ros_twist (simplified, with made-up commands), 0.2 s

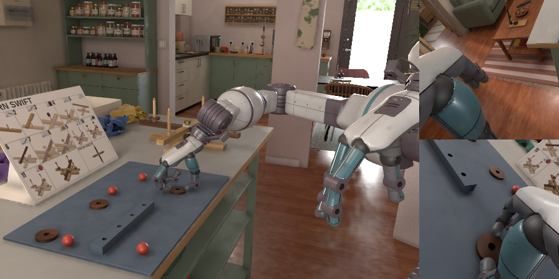R 639 -474 858, 3 4 -100, 98 -18 2, 24, tips 23 27 134, 25 87 134, 9 54 90. L 584 138 1090, 0 0 -100, -100 0 0, 119, tips 21 14 152, 30 -130 154, 6 -130 154. Base. Camera 1025 495 1331, -43 -86 -28, -90 44 3

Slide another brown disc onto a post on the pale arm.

right_twist: {linear: {x: -0.001, y: -0.001, z: 0.004}, angular: {x: 0.00, y: 0.00, z: 0.00}}
right_gripper: {position: 0.009}
right_thumb: {thumb_x: 0.004, thumb_y: 0.025, thumb_z: -0.017}
right_index: {index_x: 0.006, index_y: -0.022, index_z: -0.008}
right_middle: {middle_x: 0.000, middle_y: 0.000, middle_z: -0.012}
left_twist: {linear: {x: 0.000, y: 0.000, z: 0.000}, angular: {x: 0.00, y: 0.00, z: 0.00}}
left_gripper: {position: 0.119}
left_thumb: {thumb_x: 0.000, thumb_y: 0.000, thumb_z: 0.000}
left_index: {index_x: 0.000, index_y: 0.000, index_z: 0.000}
left_middle: {middle_x: 0.000, middle_y: 0.000, middle_z: 0.000}
cmd_vel: {linear: {x: 0.000, y: 0.000}, angular: {z: 0.00}}
